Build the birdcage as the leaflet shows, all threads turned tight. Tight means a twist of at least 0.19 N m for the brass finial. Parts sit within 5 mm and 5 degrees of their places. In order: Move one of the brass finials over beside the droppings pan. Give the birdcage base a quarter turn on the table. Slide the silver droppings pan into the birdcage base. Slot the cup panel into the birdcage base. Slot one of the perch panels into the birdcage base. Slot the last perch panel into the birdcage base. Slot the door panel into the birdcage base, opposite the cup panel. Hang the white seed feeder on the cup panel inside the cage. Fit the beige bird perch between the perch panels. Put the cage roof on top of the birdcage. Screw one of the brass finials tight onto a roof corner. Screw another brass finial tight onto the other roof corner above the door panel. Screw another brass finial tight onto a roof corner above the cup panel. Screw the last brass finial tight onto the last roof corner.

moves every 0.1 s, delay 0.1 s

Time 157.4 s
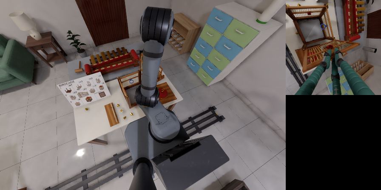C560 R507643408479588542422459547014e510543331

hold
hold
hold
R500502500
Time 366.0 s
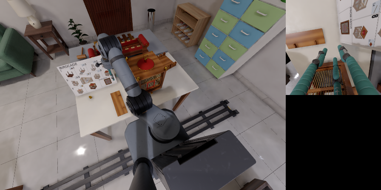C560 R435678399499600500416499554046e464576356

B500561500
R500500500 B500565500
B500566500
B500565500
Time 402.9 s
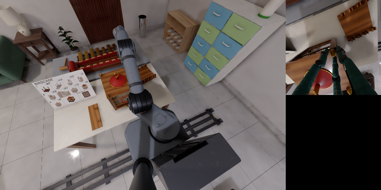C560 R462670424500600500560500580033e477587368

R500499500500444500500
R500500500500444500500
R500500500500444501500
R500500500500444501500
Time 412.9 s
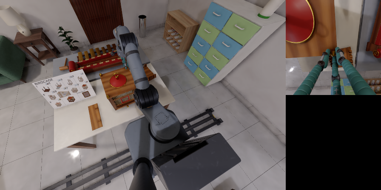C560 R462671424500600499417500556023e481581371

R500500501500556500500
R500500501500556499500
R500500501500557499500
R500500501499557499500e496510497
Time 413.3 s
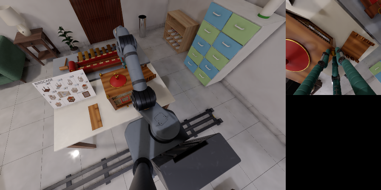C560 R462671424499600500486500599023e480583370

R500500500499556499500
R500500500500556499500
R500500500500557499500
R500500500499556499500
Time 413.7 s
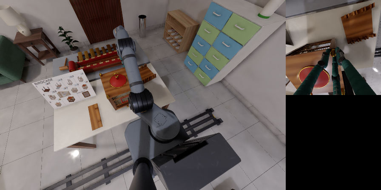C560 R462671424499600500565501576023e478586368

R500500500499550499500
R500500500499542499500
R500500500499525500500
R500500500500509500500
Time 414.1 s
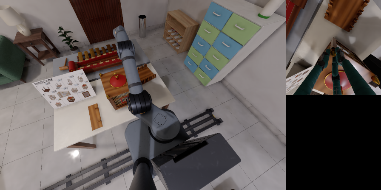C560 R462671424500600500598501518023e477589368

hold
hold
R500500500500482500510
R500500500500464500500
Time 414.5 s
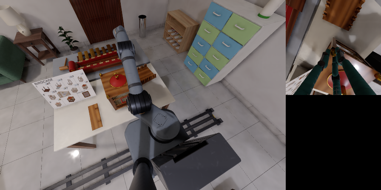C560 R462671424500600500598500517023e477589367

R500500500500452500500
R500500500500447500500
R500500500500444501500
R501500500500443501500
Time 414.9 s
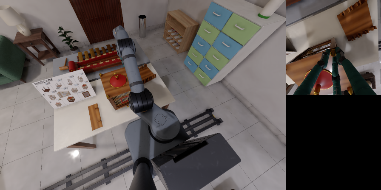C560 R462671424500600500562500579027e478586368

R501500500500443501500
R500500500500443501500
R500500500501444500500
R500500500501443500500
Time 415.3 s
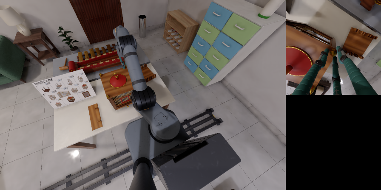C560 R462671424500600499482500598033e479583370

R500500500500443501500
R500500500500444501500
R500500500500444501500
R500500500500444500500
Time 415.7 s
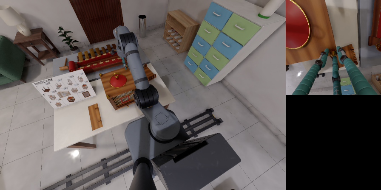C560 R462671424499600500414500551033e481581370

R500500500500443500500
R500500500500443501500
R500500500500444501500
R500499500500443500500
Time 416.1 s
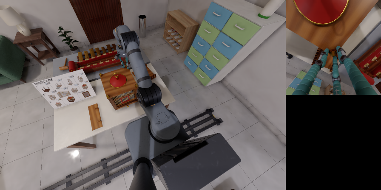C560 R462671424499600500405499470033e483580372

R500499500500443500500
R500500500500443501500
R500501500500444501500
R500500500500445500500
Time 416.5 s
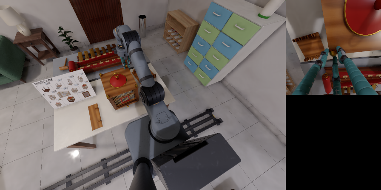C560 R462671424499600500460499408033e485580372

R500500500500449500500
R500500500500460501480
R501500500500493500500
R500500500500526500500
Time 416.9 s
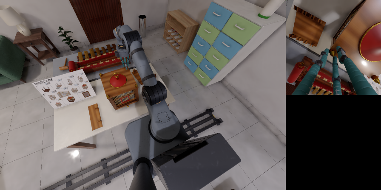C560 R462671424499600499523500403032e486580373

R499500500500547500500
R500500500499556500500
R500500499499557499500e492501497
R500500499499558499500
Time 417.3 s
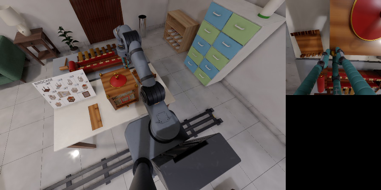C560 R462671424499600499455499411024e485580373

R500500499500558499500
R500500500500558499500
R500500500500558500500
R500500500499557500500
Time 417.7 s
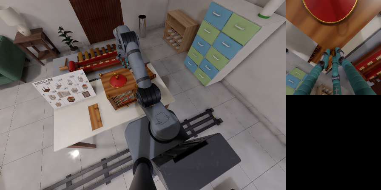C560 R462671424499600500403499477023e482580371

R499500500499558499500
R499500500499558499500
R499500500500558500500
R499500500500558500500
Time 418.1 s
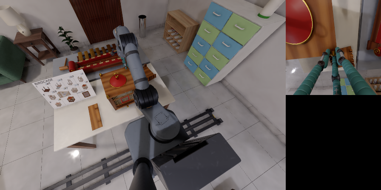C560 R462671424500600500419500559023e481581371

R499500500499558500500
R499500500499558500500
R499500500499558499500
R499500501499558499500
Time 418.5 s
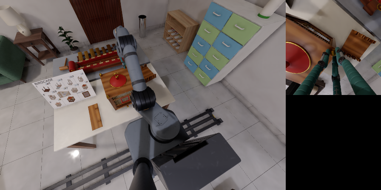C560 R462671424499600500493500600023e479583369

R500500501500558500500
R500500501500558500500e496511496
R500500501499558499500
R500500500500495500500
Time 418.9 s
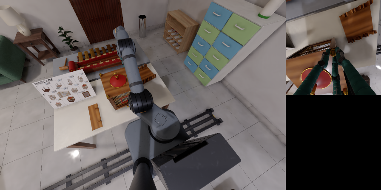C560 R462671424499600500570501572023e478586368

hold
hold
hold
hold
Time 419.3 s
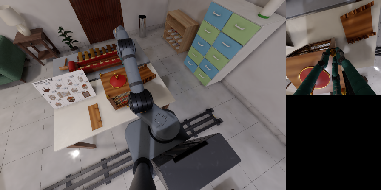C560 R462671424499600500559501581023e478586368

R499500500500500500516
hold
hold
hold
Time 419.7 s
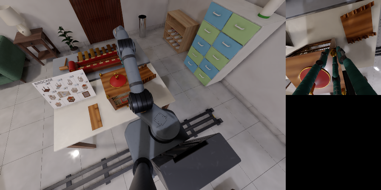C560 R462671424499600500559501581035e478587368

R501500500
R501497500
R500492500
R500485500
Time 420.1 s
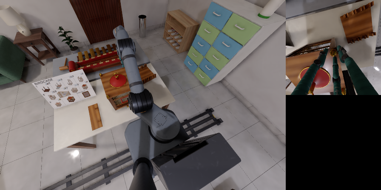C560 R462670424499600500559501581040e478586368

R502478499
R508472495
R515468490
R522468485
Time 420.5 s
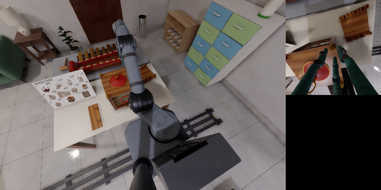C560 R464660422499600500559500581040e479581366

R527470482
R524477484
R517485489
R508494495
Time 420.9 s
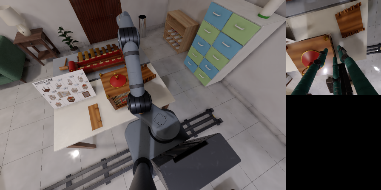C560 R474648416499600501559500581040e484568359

R502499499
R500500500
hold
hold
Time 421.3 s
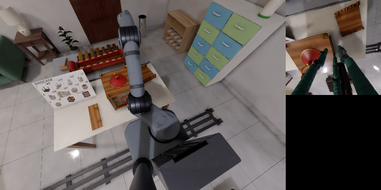C560 R476647415499600500559501581040e486567357

hold
hold
hold
hold
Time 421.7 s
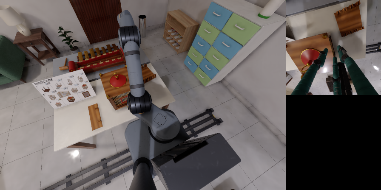C560 R476647415499600500559501581040e485567357

hold
hold
hold
hold
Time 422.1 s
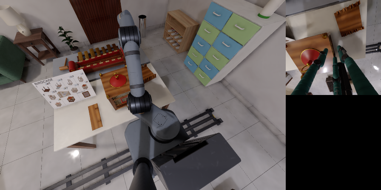C560 R476647415499600500559501581040e485567357

done
